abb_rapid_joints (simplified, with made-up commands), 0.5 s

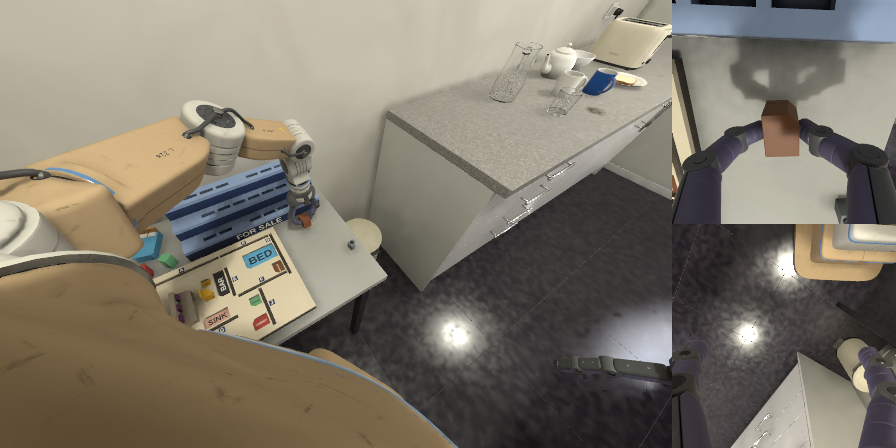R joints 127 49 -118 138 -74 17 85, 281 -302 280, 0 0 -100, 0 100 0, 126, tips 0 -74 146, 0 74 147. L joints 79 26 -116 46 -60 12 -90, 476 369 52, 1 1 -100, 90 -44 0, 21, tips 0 17 145, 0 -21 146. Torso joints 560. Base. Head 29 52. Camera 85 36 663, 54 30 -79, 48 -88 0
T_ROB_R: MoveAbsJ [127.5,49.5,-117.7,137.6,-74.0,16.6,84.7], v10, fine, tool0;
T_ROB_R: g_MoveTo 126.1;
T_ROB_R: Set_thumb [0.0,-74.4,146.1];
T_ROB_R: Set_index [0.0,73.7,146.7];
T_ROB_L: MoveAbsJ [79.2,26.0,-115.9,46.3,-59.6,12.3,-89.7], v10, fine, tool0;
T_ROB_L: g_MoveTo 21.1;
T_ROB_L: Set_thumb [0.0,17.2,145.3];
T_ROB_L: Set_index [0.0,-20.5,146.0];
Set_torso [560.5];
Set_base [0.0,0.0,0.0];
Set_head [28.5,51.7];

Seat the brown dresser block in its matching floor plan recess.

T_ROB_R: Set_index [0.0,73.6,146.8];
T_ROB_L: MoveAbsJ [77.4,34.4,-104.7,60.4,-65.3,0.8,-61.2], v150, fine, tool0;
T_ROB_L: g_MoveTo 6.1;
T_ROB_L: Set_thumb [0.0,-9.5,131.4];
T_ROB_L: Set_index [0.0,19.4,124.1];
Set_base [0.1,-0.1,0.0];
Set_head [28.4,51.7];
